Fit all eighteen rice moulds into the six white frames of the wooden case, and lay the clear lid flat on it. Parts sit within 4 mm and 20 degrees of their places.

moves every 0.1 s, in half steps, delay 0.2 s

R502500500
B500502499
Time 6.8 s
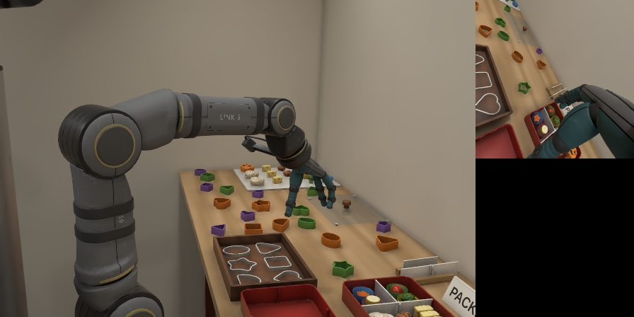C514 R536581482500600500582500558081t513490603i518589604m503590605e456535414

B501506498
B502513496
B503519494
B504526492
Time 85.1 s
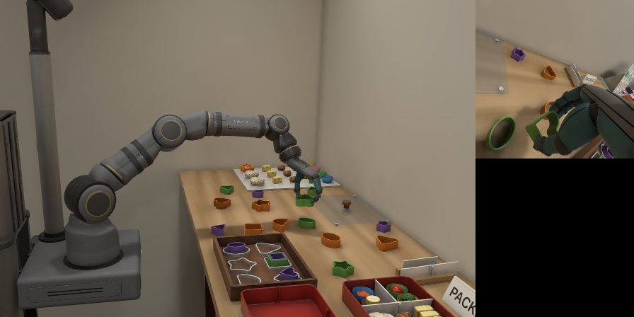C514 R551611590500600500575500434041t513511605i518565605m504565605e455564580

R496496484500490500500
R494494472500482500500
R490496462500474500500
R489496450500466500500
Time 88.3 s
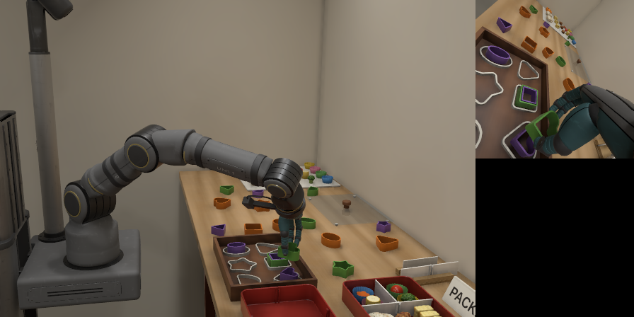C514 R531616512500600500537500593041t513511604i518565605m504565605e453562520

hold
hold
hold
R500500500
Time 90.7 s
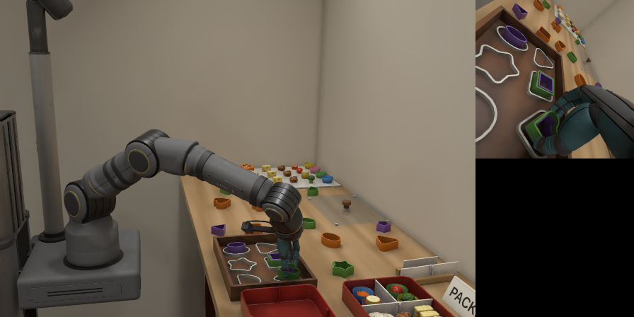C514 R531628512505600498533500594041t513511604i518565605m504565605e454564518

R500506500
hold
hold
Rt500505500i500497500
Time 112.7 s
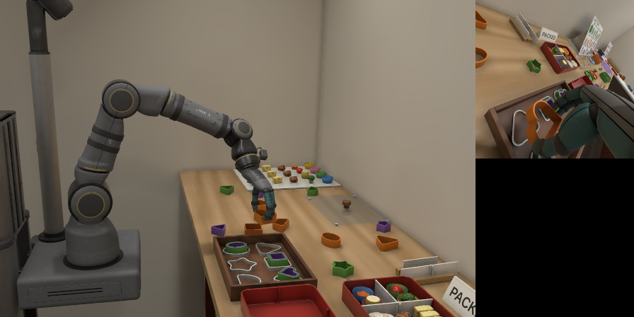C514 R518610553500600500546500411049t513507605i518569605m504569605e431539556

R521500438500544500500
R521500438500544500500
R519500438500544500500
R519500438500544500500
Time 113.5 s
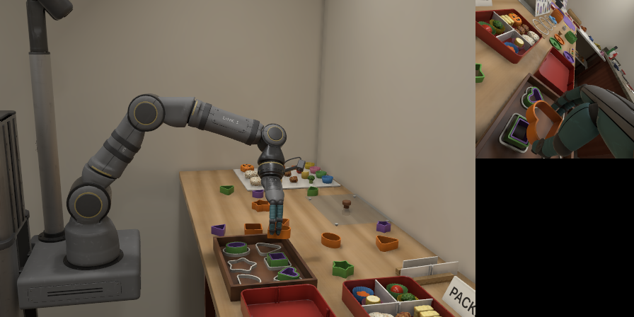C514 R525610530500600500491500400049t513507605i518569605m504569605e448547556

R519508438500544500500
R519520440500542500500
R517538452500534498500
R512552464500526498500
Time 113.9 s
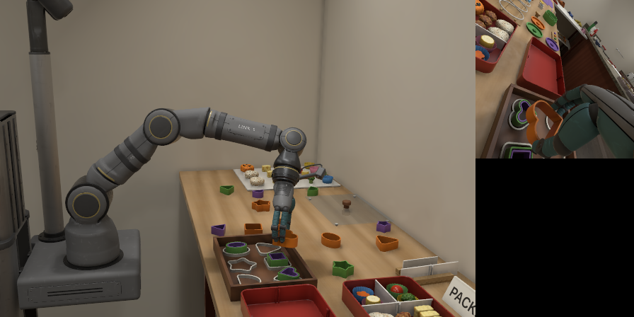C514 R529611519500600500463500407049t513507605i518569605m504569605e458556553

R506550480
R502538490500506500500
R500520498
hold
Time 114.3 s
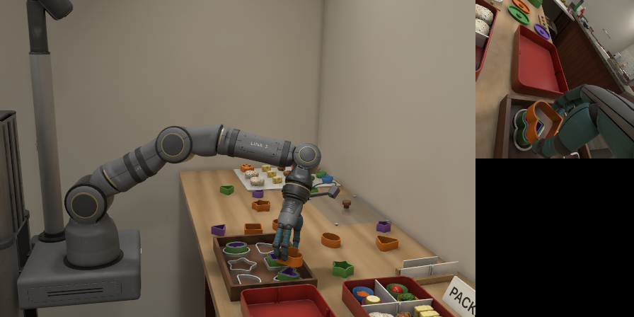C514 R531620512500600500447500415049t513507605i518569605m504569605e466566549

hold
hold
hold
hold
hold
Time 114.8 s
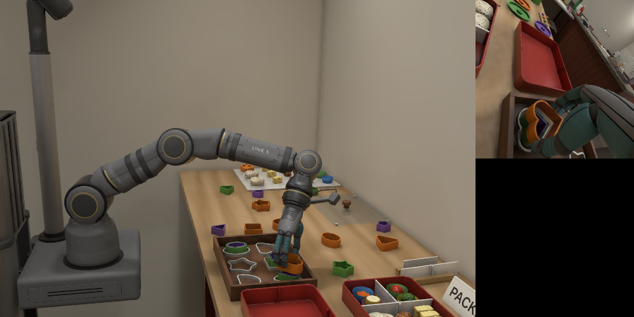C514 R531622512500600500447500416049t513507605i518569605m504569605e466566549

R500500500
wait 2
R498502500498500500500
R494504500496498496500
R494508500496496496500
R496508500
R498510498
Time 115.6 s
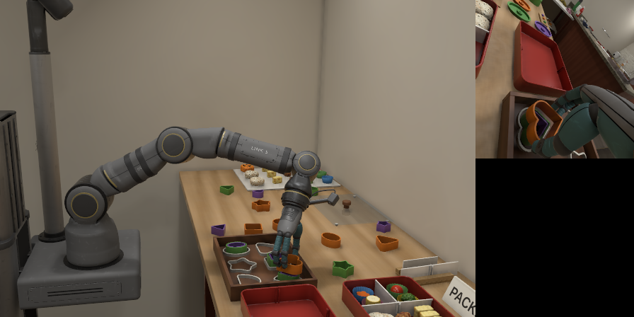C514 R530622512501600498447499415049t513507605i518569605m504569605e465566549

R500512500
R500512500
R500514500
R500512500t499506500i499496500
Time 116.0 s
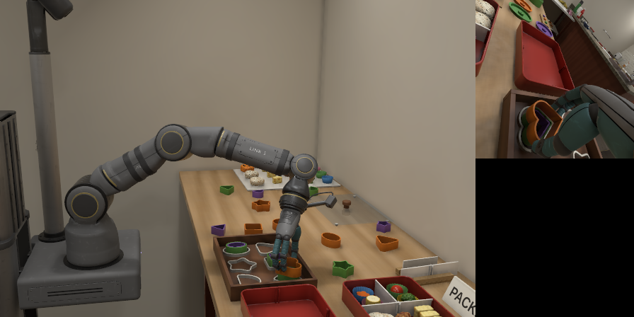C514 R530624512502600498448499415049t513507605i518569605m504569605e464564550

R500512500
R500512500
R500512500
R500512500
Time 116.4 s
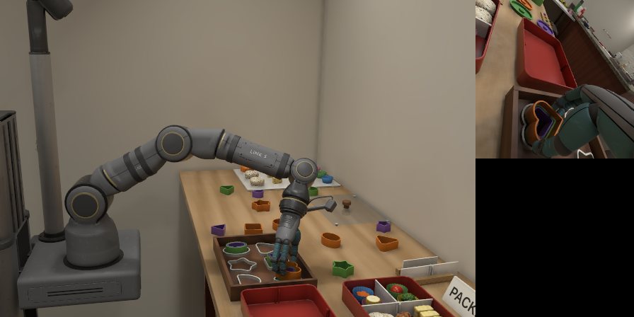C514 R530627512502600498448499415049t512507605i517569606m503569605e465565550

R500510500
R500510500
R500500500
hold
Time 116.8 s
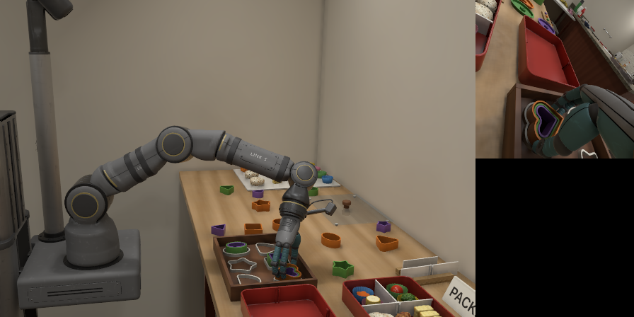C514 R530629512502600498448499415049t512507605i517569606m504569605e465565550

hold
hold
R500498500
hold
hold
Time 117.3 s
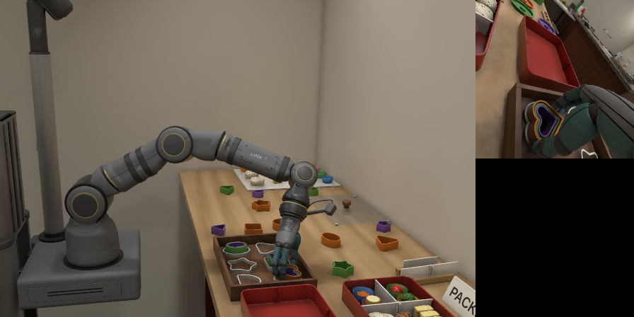C514 R530629512502600498448499415050t512507605i517569606m503569605e465565550

R498498500498500496500
R498498500496500490500
R496498500496500490500
R498502500498500494500
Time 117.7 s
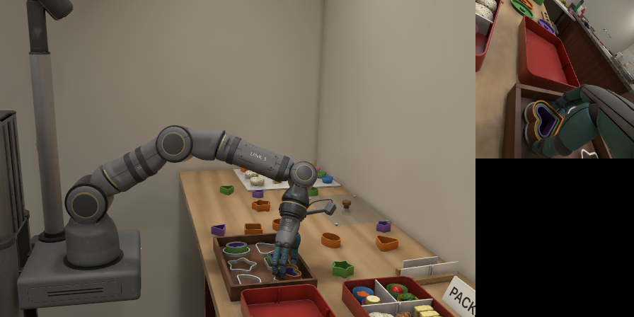C514 R530628512503600497448499415050t512507605i517569606m503569605e465565550

R498506500
R500508500
hold
hold
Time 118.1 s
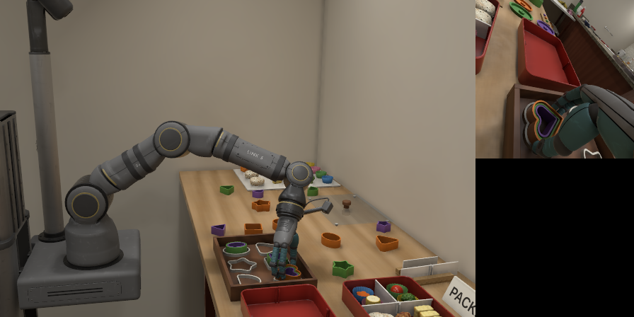C514 R530629512507600496448500415050t512507605i517569606m503569605e463563551

hold
Rt500504500i500497500m500498500
Rt500501500i500499500m500499500
Rt500499500i500501500m500501500
Rt500499500i500502500m500502500
Rt500498500i500502500m500503500
Rt500497500i500503500m500503500
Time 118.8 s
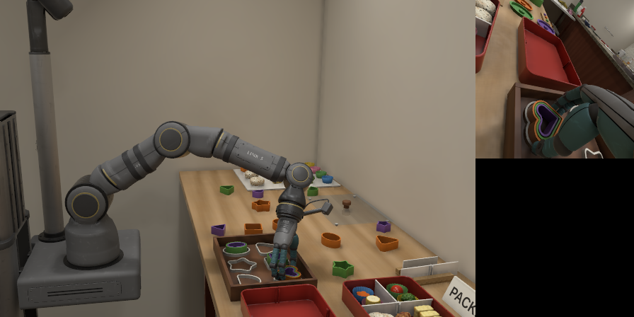C514 R530629512507600496448500415051t512506605i517570606m503570606e463563551

Rt500498500
Rt500499500i500503500m500503500
R500496498m500502500
R500486498
R500470500
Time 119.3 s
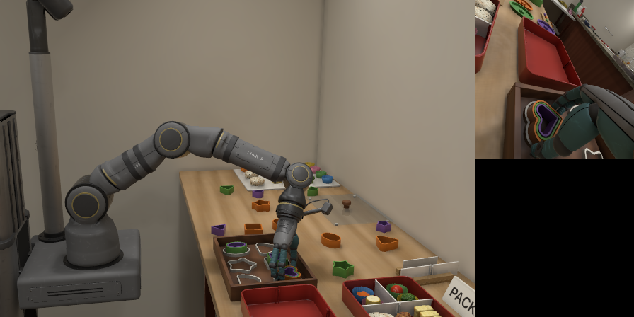C514 R530629512507600496448500415057t512504605i517573606m503574606e463563551

R496448506500498500500
R490434518500492500500
R475430546502482500500
R461440572502472502500
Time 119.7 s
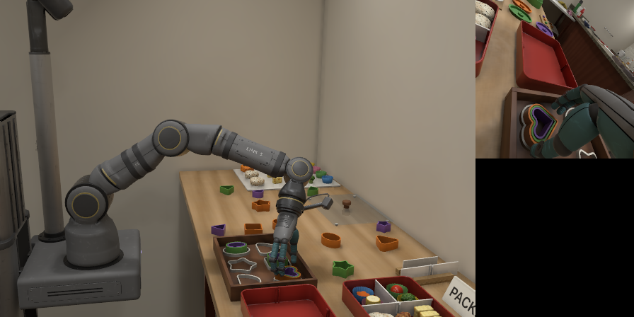C514 R530625512507600496448500414059t512503605i517575606m503575605e462561551

R447460591502466504500
R443480599500462504500
R441492605500460504500
R441498605502460504500
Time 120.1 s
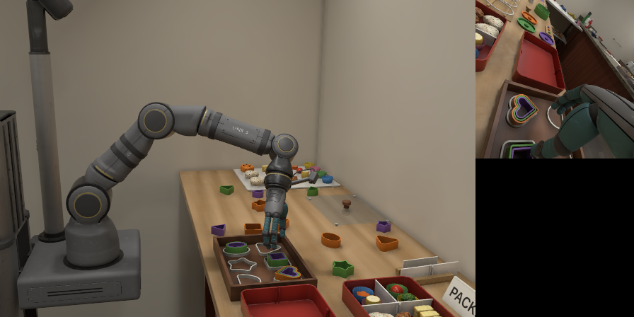C514 R524614523507600498462501408059t512503605i517575606m503575605e451550556

R441500605502460506500
R443500603500460506500
R443500605500460504500
R443500603500460504500
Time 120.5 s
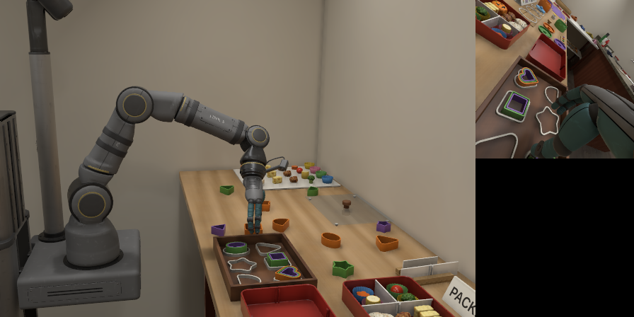C514 R513613543505600500487500401059t512503605i517575606m503575605e437542559

R443500603502460504500
R443502603500460506500
R443512603500460504500
R447526595500464504500
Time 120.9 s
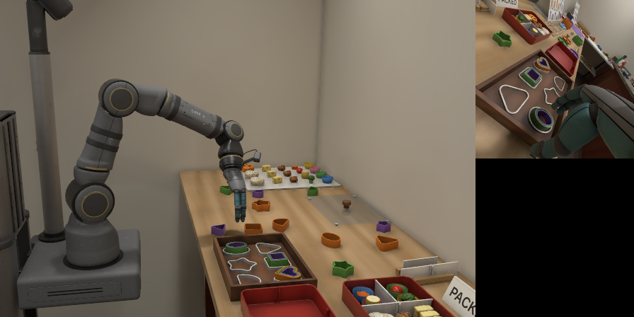C514 R501613565503600501516500401059t512503605i517575606m503575605e426537559

R459542574500472504500
R473548548500480504500
R488544524
R496532510
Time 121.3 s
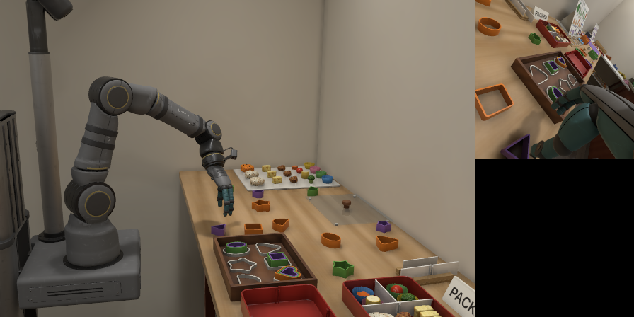C514 R492617581501600500535500406059t512503605i517575606m503575605e424537561

hold
hold
R500500498
hold
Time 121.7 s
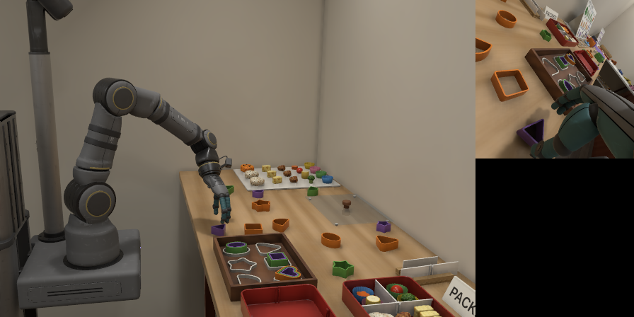C514 R490624584500600500540500408059t512503605i517575606m503575605e425538563

hold
R502500498
hold
R504500496
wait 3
R500510498t500503500i500498500m500496500
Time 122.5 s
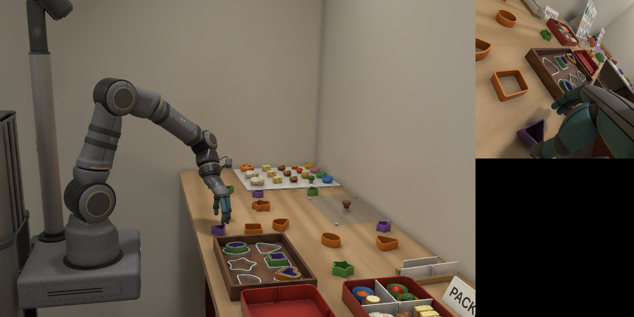C514 R491624584500600500540500408059t512503605i517575606m503575605e425538563

R500520498t500504500i500497500m500495500
R500530500m500495500
R500534500t500503500i500497500m500496500
R500532500t500503500i500497500
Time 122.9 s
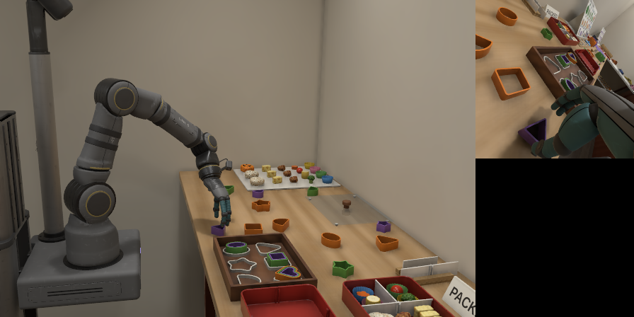C514 R491627584500600500540500408052t512506605i517572606m503570606e427539564

R500524498t500501500i501500500m500499500
R502514498t500505500i500498500m500498500
Rt500499500i500501500m500500499
Rt500503500i500497500m500499500
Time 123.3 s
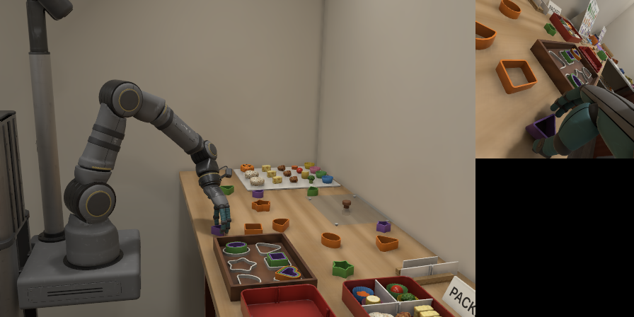C514 R490632584500600500540500408048t513508605i518570606m503568606e428539565

Rt500500499i500498500m500501500
Rt500501500
hold
hold
R500498500
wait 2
R500500498
hold
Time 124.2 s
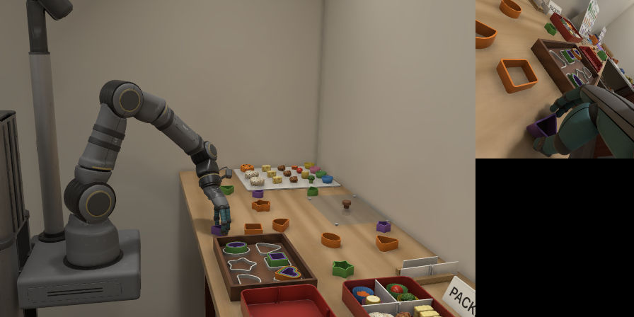C514 R490632584500600500540500408045t513511605i518568606m503568605e429540566

hold
Rt500504500i500495500m500495500
hold
Rt500504500i500495500m500495500
Rt500504500i500493500m500495500
Rt500505500i500494500m500495500
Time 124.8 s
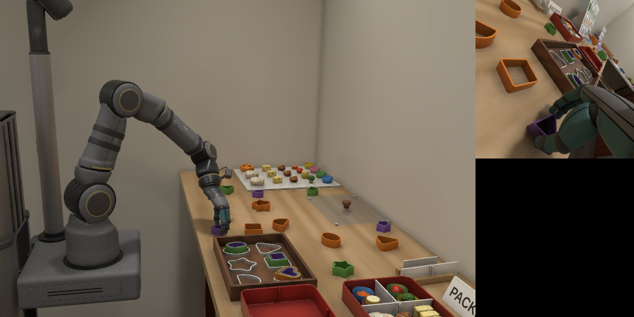C514 R490632584500600500540500408037t513514605i517563606m504563605e429539565

Rt500501500i500493500m500495500
Rt500503499i500497499m500499499
Rt500508498i500496498m500499499
R500494500i500497499
